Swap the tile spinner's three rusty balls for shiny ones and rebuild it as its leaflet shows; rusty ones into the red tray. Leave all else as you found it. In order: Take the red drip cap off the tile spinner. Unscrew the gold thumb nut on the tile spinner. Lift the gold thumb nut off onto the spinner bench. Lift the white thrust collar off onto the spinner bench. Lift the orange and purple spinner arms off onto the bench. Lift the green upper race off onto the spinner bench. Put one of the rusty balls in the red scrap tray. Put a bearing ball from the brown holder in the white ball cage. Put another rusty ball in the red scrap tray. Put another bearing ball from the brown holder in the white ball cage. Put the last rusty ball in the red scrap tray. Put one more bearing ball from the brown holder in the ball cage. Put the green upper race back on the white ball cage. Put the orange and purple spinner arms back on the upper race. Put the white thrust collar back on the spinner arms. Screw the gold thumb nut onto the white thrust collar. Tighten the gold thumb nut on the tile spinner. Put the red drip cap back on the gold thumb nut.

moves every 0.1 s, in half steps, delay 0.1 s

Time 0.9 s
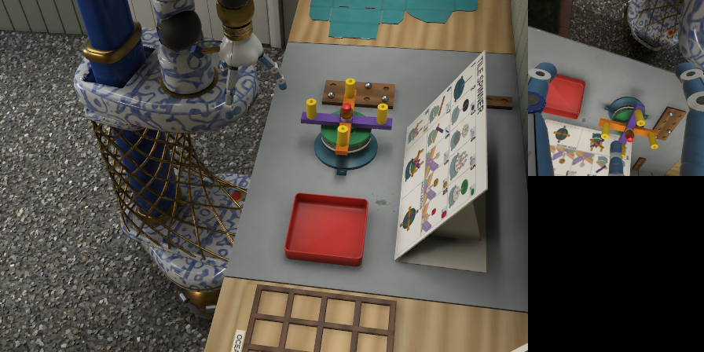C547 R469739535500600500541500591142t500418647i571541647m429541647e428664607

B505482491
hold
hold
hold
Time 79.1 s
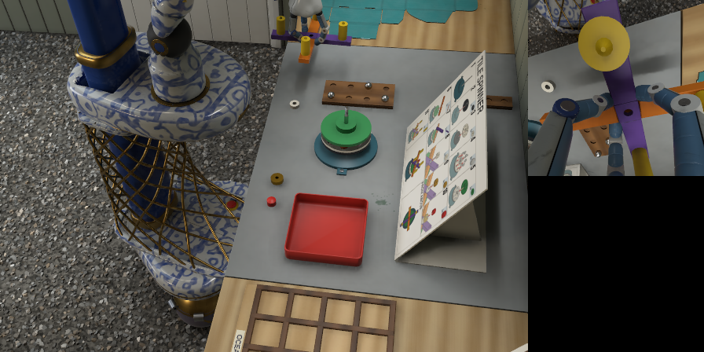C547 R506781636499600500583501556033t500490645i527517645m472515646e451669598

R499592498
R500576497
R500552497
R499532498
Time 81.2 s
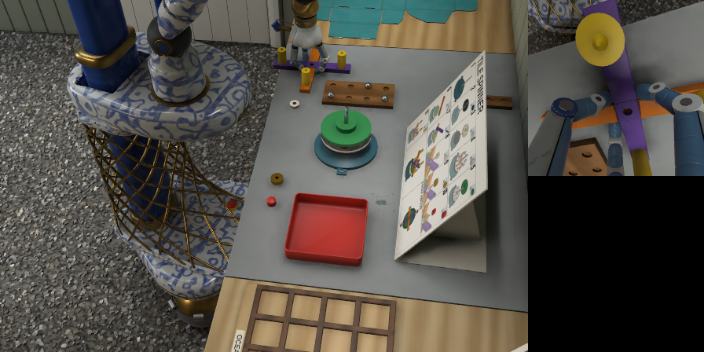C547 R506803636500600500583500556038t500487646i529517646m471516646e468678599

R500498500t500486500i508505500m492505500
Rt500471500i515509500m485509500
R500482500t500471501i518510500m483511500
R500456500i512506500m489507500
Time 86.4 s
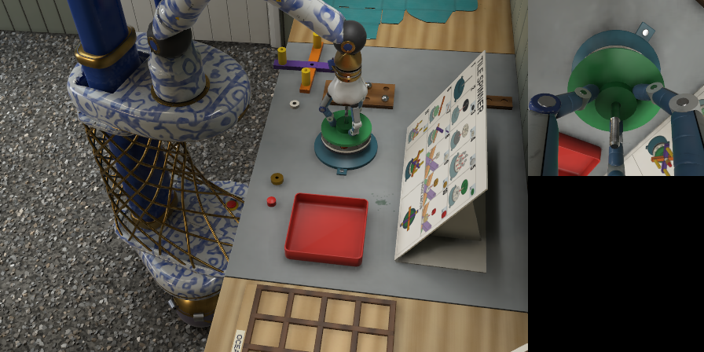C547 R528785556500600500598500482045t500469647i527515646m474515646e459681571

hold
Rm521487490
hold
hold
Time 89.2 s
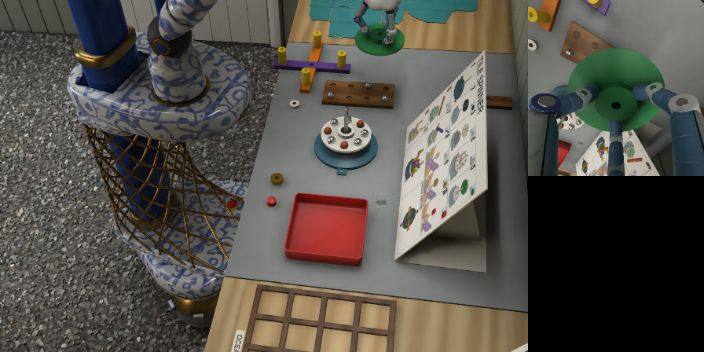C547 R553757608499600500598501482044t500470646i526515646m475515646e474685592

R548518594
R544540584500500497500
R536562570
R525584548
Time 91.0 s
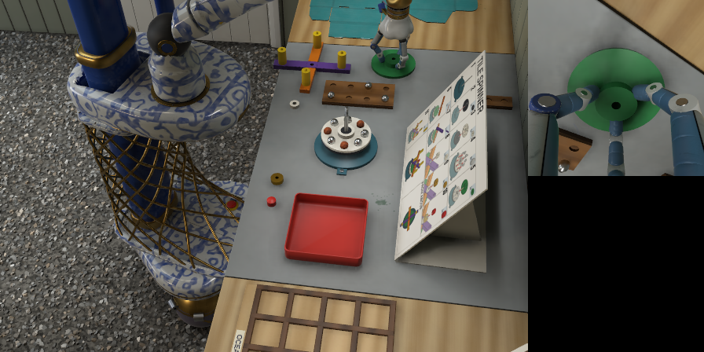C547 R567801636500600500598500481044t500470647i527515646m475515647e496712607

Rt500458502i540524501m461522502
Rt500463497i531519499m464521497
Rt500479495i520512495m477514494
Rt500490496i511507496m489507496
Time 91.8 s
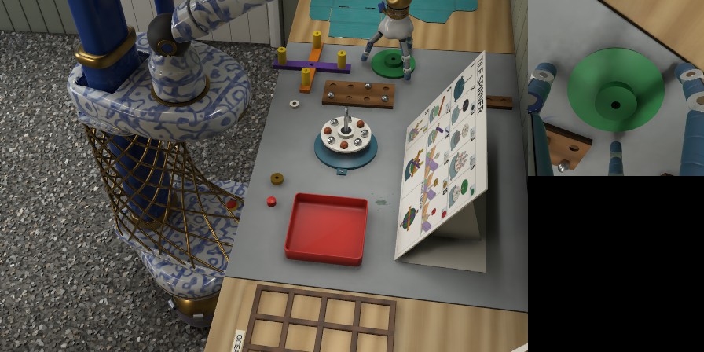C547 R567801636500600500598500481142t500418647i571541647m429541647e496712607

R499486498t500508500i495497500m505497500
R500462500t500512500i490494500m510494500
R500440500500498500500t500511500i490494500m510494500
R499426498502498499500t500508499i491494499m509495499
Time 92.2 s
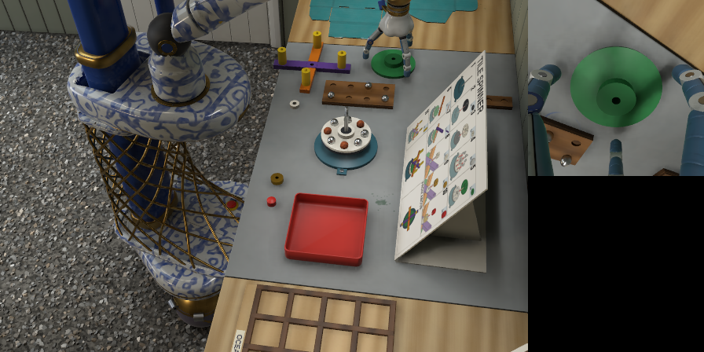C547 R567797636500600500598500481135t500426647i565538647m434538647e495710606

R500420497t500506500i491494500m509495500
R502420499502498499500t500505500i490494500m510494500
R500420500502498499500t500505500i489494500m510494500
R498420497t500507500i490494500m510494500
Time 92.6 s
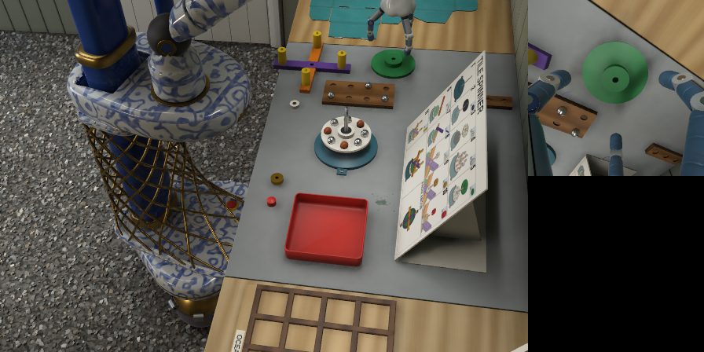C547 R567781636501600501599499483110t500435647i553531647m446531647e491704606

R492424486503498500500t500507500i490494500m510494500
R486432471504498499500t500508500i490494498m510494499
R479446454503498498500t500508500i490494494m510494495
R471464439502498499500t500509500i490494490m510494491
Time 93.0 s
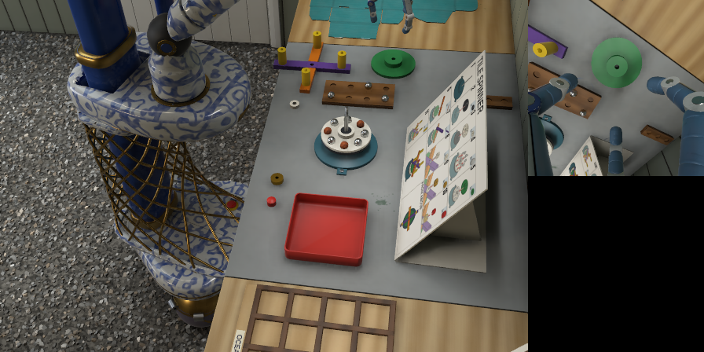C547 R566764633503600504599498484085t500443647i541523646m458524647e487697604

R465482431503498500500t500509500i489494488m511494487e461462449
R465494427t500510496i490494491m510494490e461466449
R466498426502500499500t500511492i490495496m510495495e458468456
R465498427502498499500t500512488i491495499m509495499
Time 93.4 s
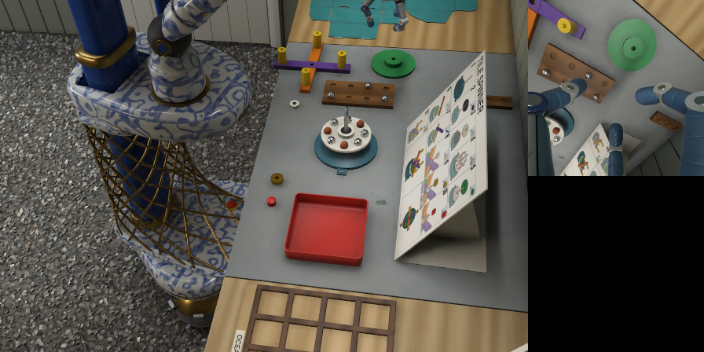C547 R559759619504600505599497485056t500455646i527515634m472516634e478688594

R465500427503498500500t500512490i495498500m505497500
R465500427t500510494i495497500m505497500
R465500427502498499500t500507498
R465500427t500506499m503498500
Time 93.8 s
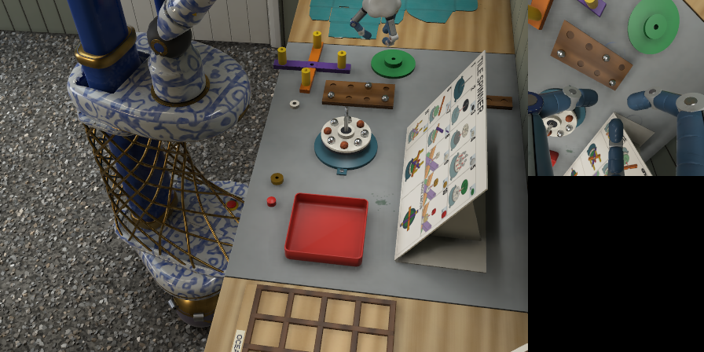C547 R552759603505600507599496486034t500470634i519511633m480511633e469682586

R465500427503500500500t500505500
R466500429503500500500t500505500
R465500427502498499500t500503499i498499499m502499499
R465498427t500505497i493496496m507496496
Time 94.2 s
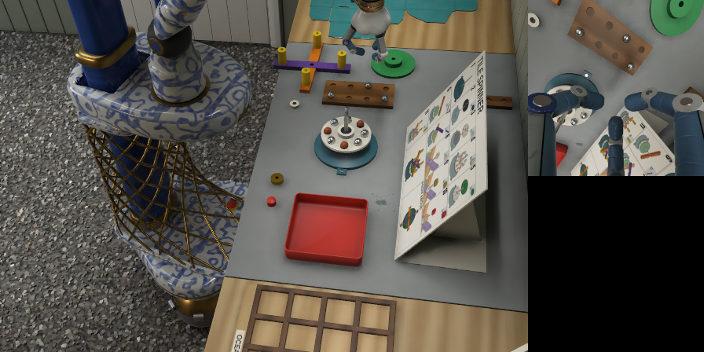C547 R544759587506599509599495487025t500477633i517510633m483510633e461678581

R465500427501498502500t500501499i499499499m501499499
R466500429503498500500t500501501i502501501m498501501
R467500427
R466500429502498499500e474498474
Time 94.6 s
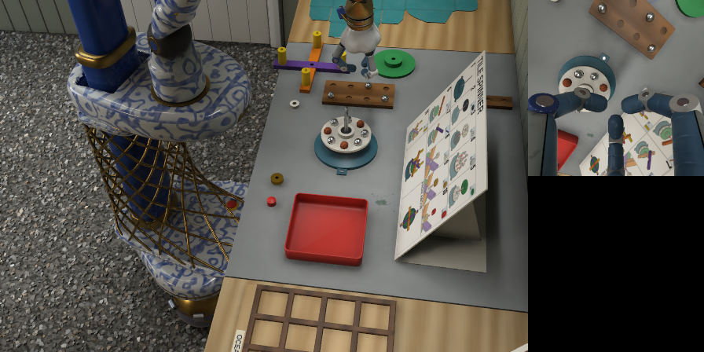C547 R537759571507599510599494489019t500480632i514508631m486508631e454676577

R465500427502498499500
R465500427502500499500
R466504429502500499500
R467514430502498499500
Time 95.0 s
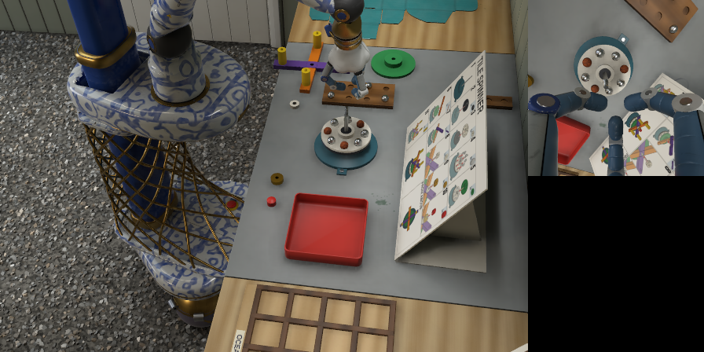C547 R529759555508599512599493490023t500480633i517509633m483509633e449676571

R472532441502498499500
R484554460503498498500
R493570480
R500576497502498499500
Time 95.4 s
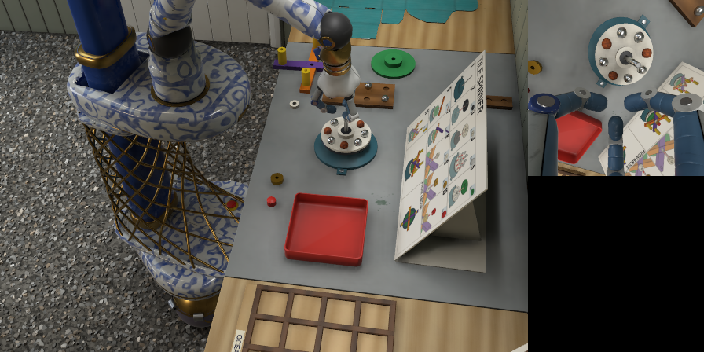C547 R523766542510599514599492491023t500481633i517509633m483509633e447678565

R506572508502498499500
R507566510
R506546508500500497500
hold
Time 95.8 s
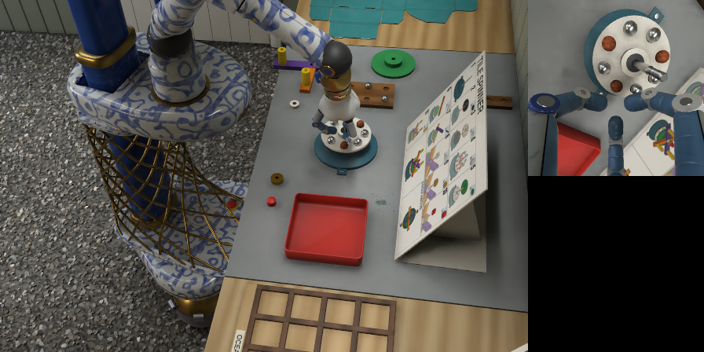C547 R524782543510598516599491492023t500481633i517509633m483509633e451683560

hold
hold
R500500500
R500510500
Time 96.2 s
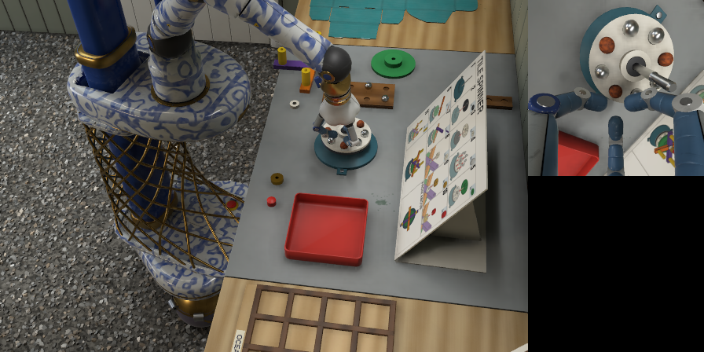C547 R525784544511598516599490492023t500481633i517509633m483509633e451683560

R502524503
R504534505
R504536505
R502530503
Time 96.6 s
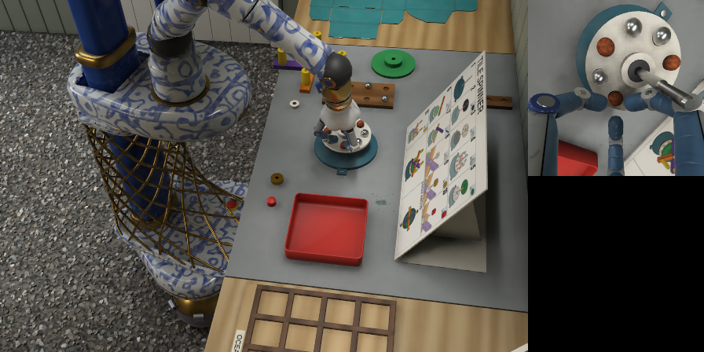C547 R525790544511598516599490492023t500481633i517509633m483509633e453685559

R502524503
R502514503
hold
hold
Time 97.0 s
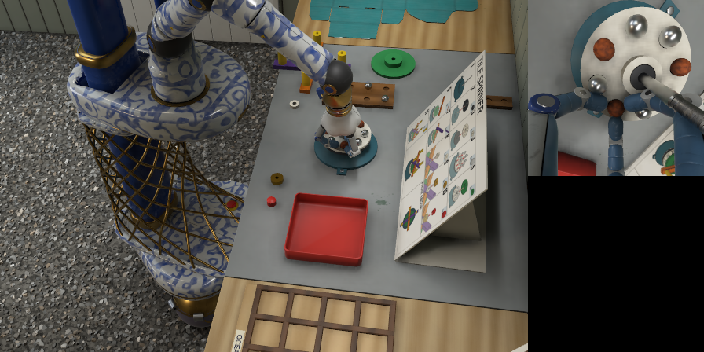C547 R526794545511598516599490492022t500481633i516509632m483509633e455687557

hold
hold
Rt500505500i496498500m504498500
hold
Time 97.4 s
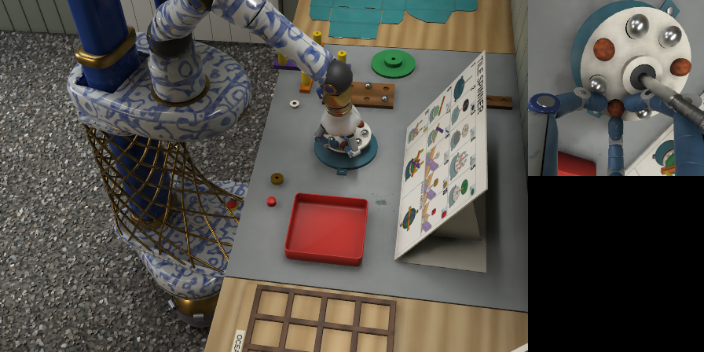C547 R526794545511598516599490492022t500481633i516509632m483509633e455687557

Rt500505500m504498500
Rt500499500i500499500m501500500
Rt500501499i498498498m503498498
Rt500503497i495497496m505497496
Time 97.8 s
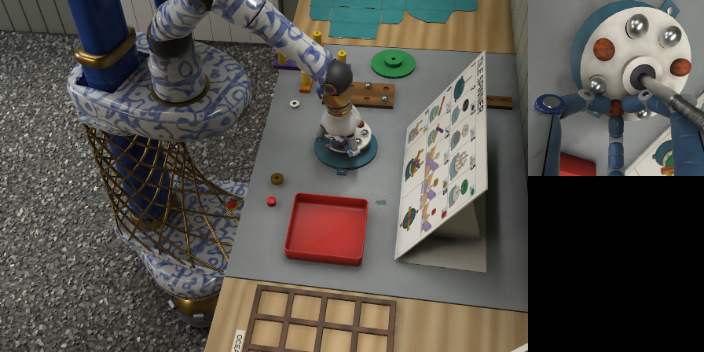C547 R526794545511598516599490492016t500484633i514508633m486508633e455687557

Rt500505497i493496495m507496495
hold
Rm506496496
hold
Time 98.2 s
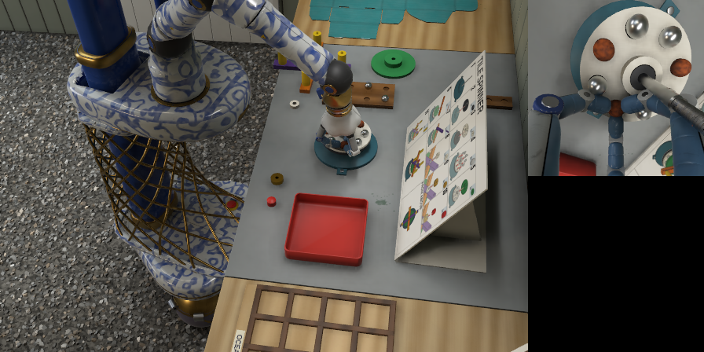C547 R526794545511598516599490492014t500485632i513507632m487508632e455687557

Ri494497496
hold
hold
R499482498
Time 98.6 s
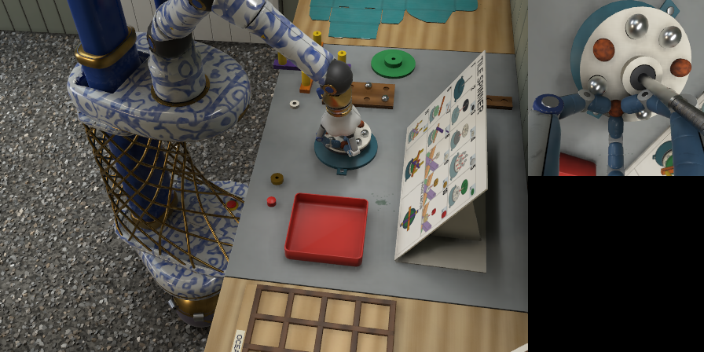C547 R526794545511598516599490492014t500485632i513507632m487507632e455687557

R499460498t500505497i493496496m507496496
R500430500e479478515
R502410499e474472521
R498396494498500501500m507496495e475470528
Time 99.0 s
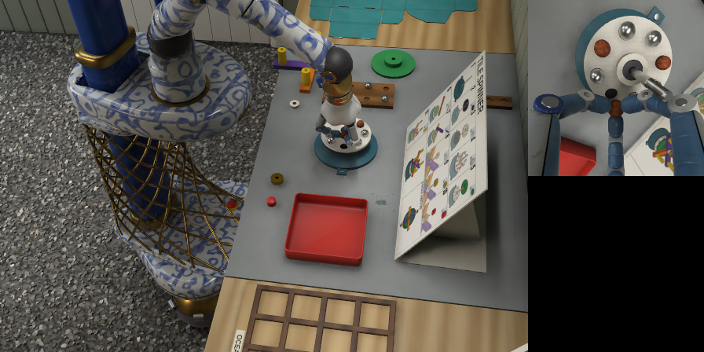C547 R526783545511598516599490492014t500485632i513507632m487507632e452684560

R494396485
R484420454498500504500
R475448422496500505500
R473476401496500505500
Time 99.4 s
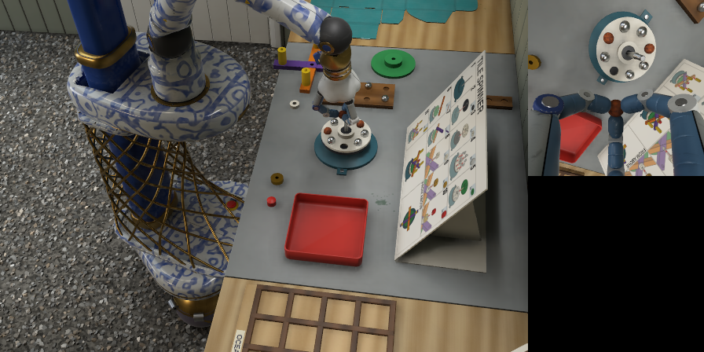C547 R523764538510599513599491492014t500485632i513507632m487507632e447679564

R470492393496500505500
R469500392495500504500
R469502392494500505500
R470506393494500505500
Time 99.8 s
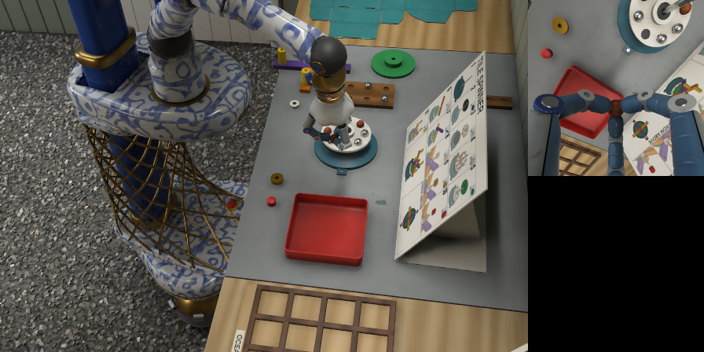C547 R516762515507599511600494492014t500485632i513507632m487507632e447684556

R471516395492500503500
R474536403492500503500
R476558416492500503500
R484584440494500505500
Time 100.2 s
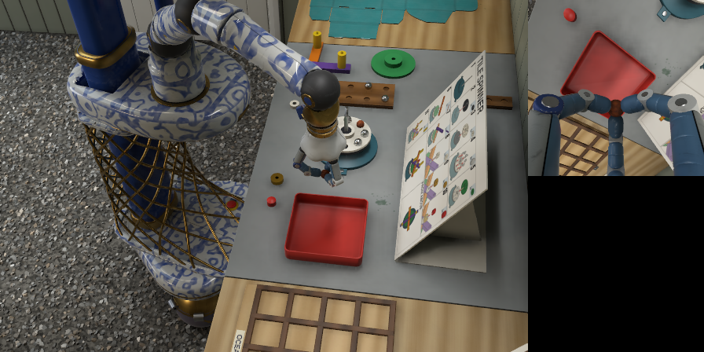C547 R510767493504600507600496493014t500485632i513507632m487507632e449694547

R490602463491500504500
R497610482492500503500e506534478
R499608496494500502500e506532481
R500590500494500502500e508524487
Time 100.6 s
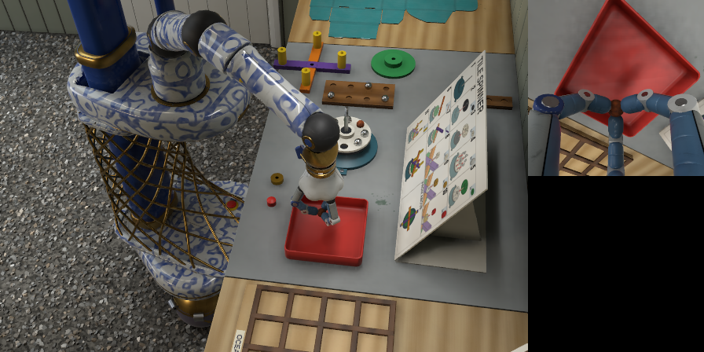C547 R508789485501600503600499493014t500485632i513507632m487507632e452703540

R502564503
R501544502
R500530500
R501516502
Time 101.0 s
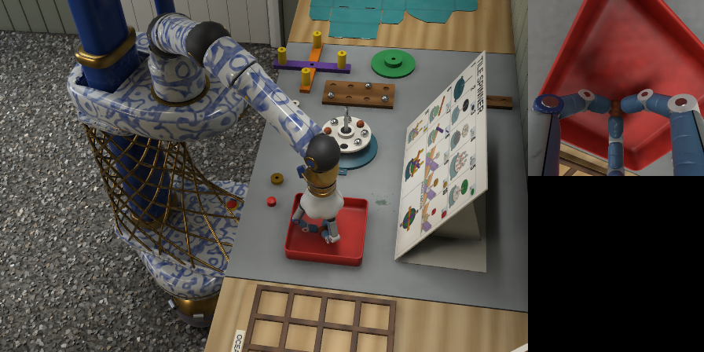C547 R508803485500600501600500492014t500485632i513507632m487507632e453708537

hold
R500500500
hold
Rt500504498i494497497m505497497
Rt500501499i498499499m502499499
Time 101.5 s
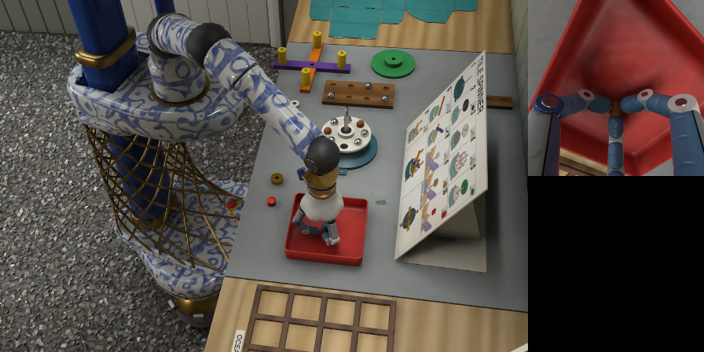C547 R508804486500600500600500492014t500485632i513507632m487507632e454709537

Rt500499500i501500500m499500500
R500500500500502500500t500498500i501501500m499501500
Rt500498500i502501500m498501500
Rt500497500i503502500m497502500
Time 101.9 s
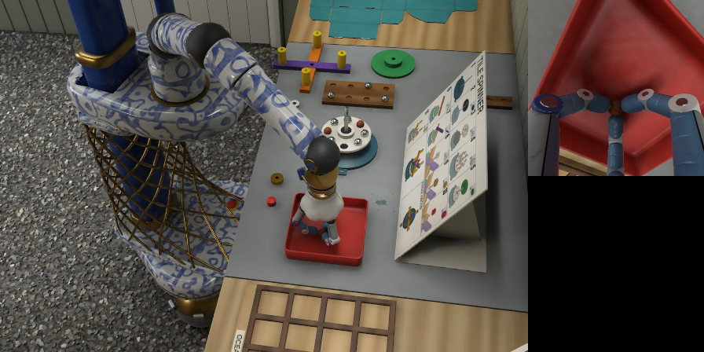C547 R508804486500600500600500492016t500483632i514508632m486508632e454709537

R500496500t500496500i504502500m497502500
R500472500m497502500
R500442500500498500500
R500416500
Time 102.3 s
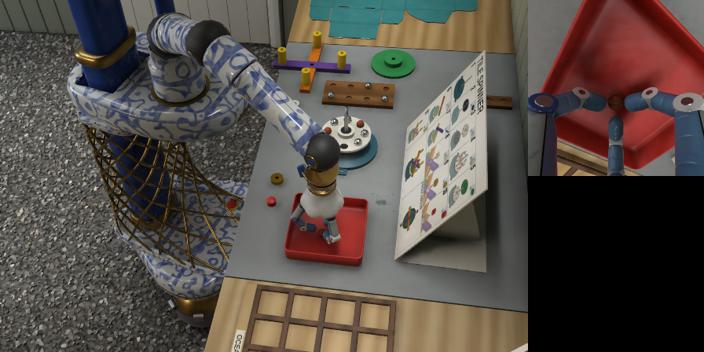C547 R508800486500600500600500492024t500479632i518510632m483510632e453708538

R500400500
R501392509
R502396520
R504408544
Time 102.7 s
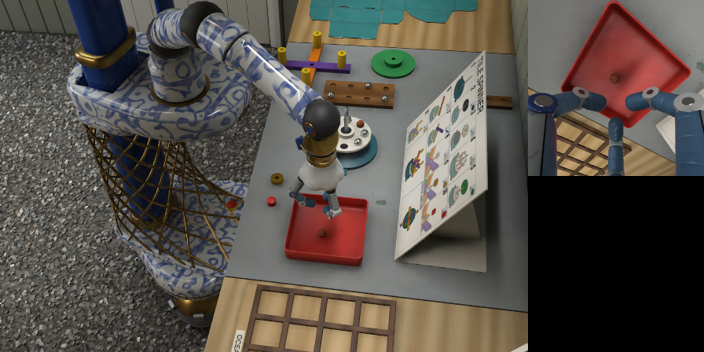C547 R508778487501600500600499493026t500479632i518510632m482510632e451699542

R509424567
R512448588
R511472601501500502500
R510488606
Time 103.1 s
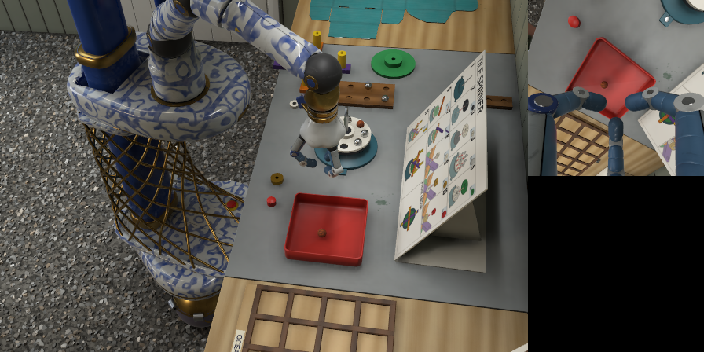C547 R510763503501600499600499493026t500479632i518510632m482510632e448687553

R512496609e485460551
R515500610
R512502609
R512502609
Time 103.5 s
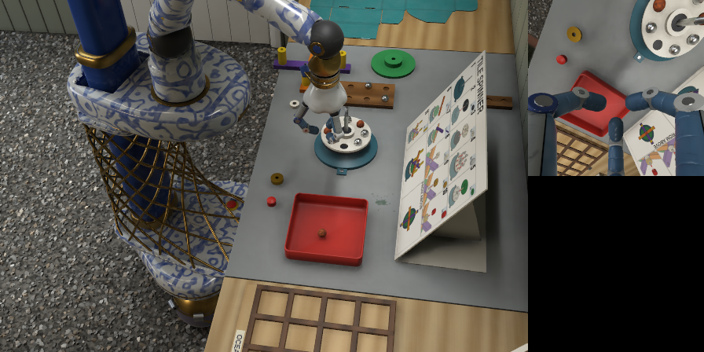C547 R513762527500600499600500493026t500479632i518510632m482510632e445678565

R513500607
R513500607
R511500608
R511500608
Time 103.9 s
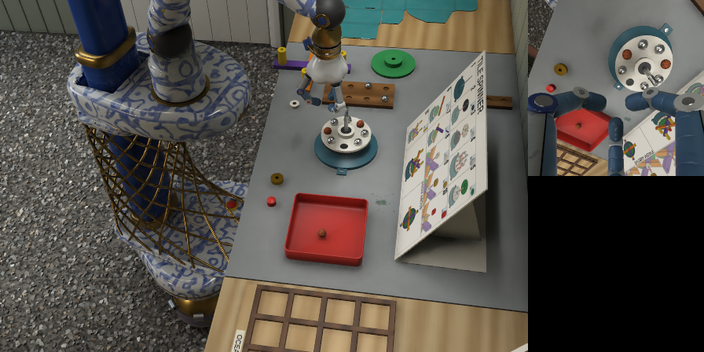C547 R516762551500600499600500493026t500479632i518510632m482510632e444672576

R514500608
R513500607
R513504607
R513514604
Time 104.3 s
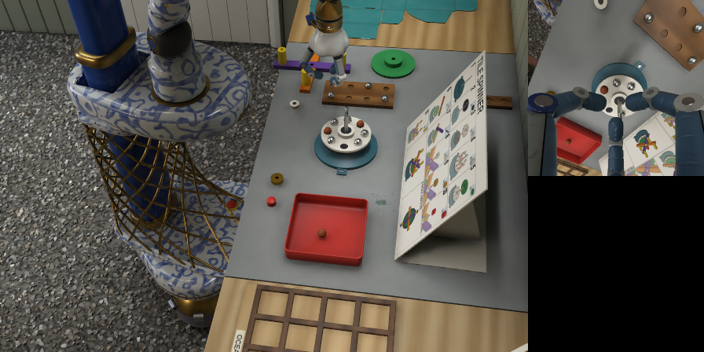C547 R518763575500600500600500493026t500479632i518510632m482510632e443669585

R513530599
R512552588500500500500
R508572573
R505588551
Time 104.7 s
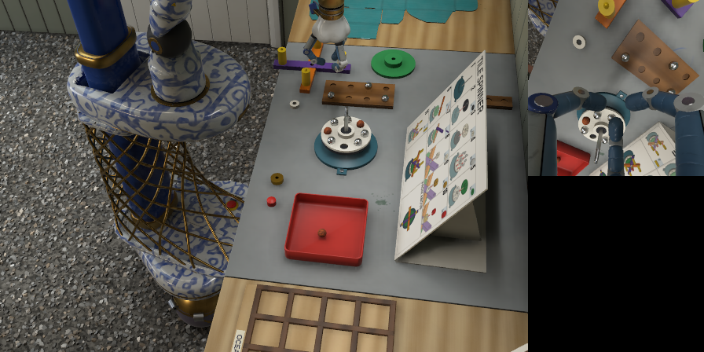C547 R521771596499600499600501493026t500479632i518510632m482510632e448670589

R502596530e552530480
R502586513e548530481
R501568504
R498538501
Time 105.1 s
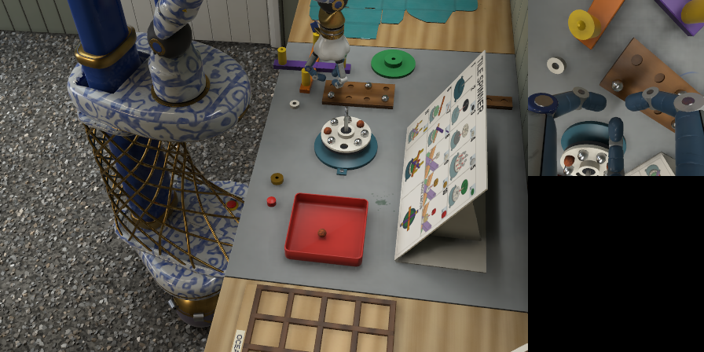C547 R521791602499600500600501492026t500479632i518510632m482510632e460676586

hold
hold
hold
R502516499
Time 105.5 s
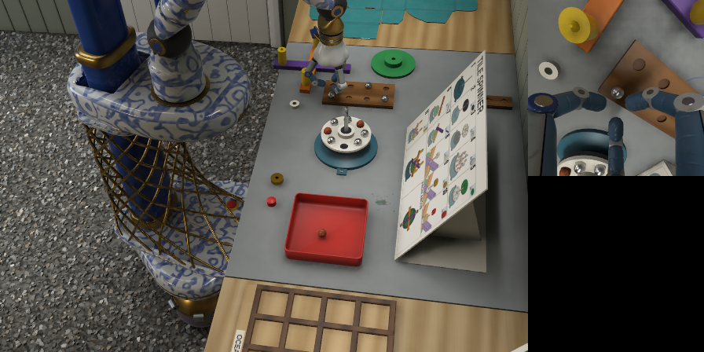C547 R521794602500600500600500492026t500479632i518510632m482510632e462677586

R501532502
R501536502
R500534500
R499526498
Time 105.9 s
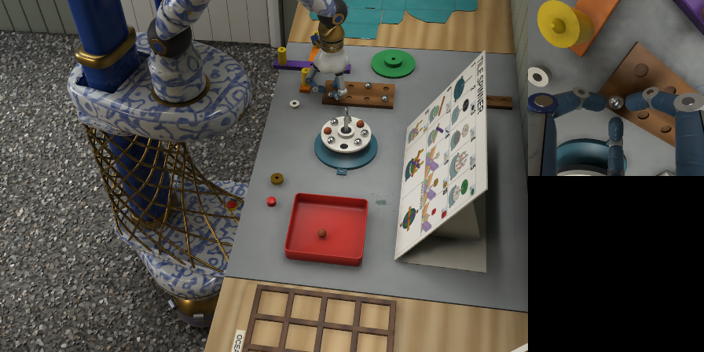C547 R521800602499600500600501492026t500479632i518510632m482510632e466680585

R499518498
R500510500
hold
hold
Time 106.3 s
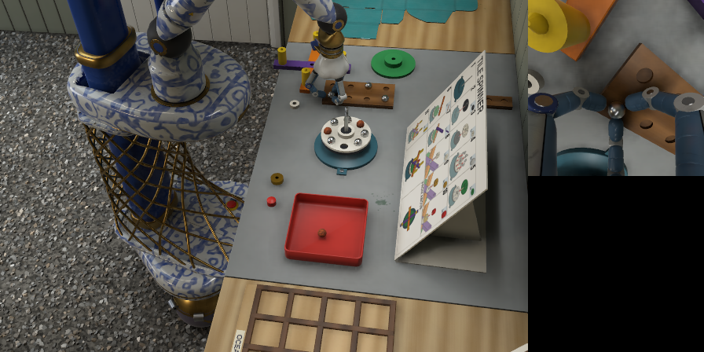C547 R521804602500600500600500492026t500479632i518510632m482510632e468682585

hold
Rt500505500i496498500m504498500
hold
Rt500505500i496498500m504498500
Rt500504500i496498500m504498500
Rt500499500i499500499m501499499
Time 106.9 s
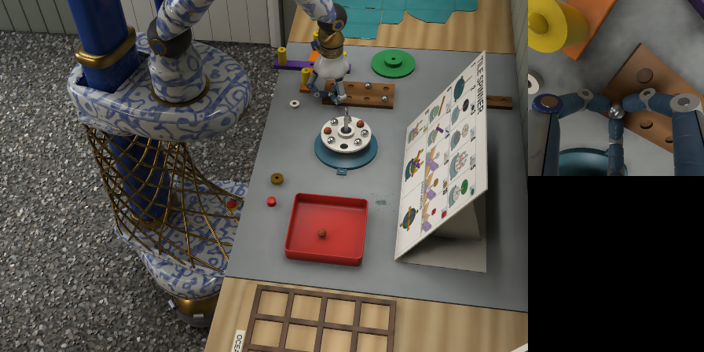C547 R521804602500600500600500492018t500484632i515508632m485509632e468682585

Rt500501498i496498497m504498497
Rt500503497i494497495m506496495
Rt500504497i493496496
Ri494497497
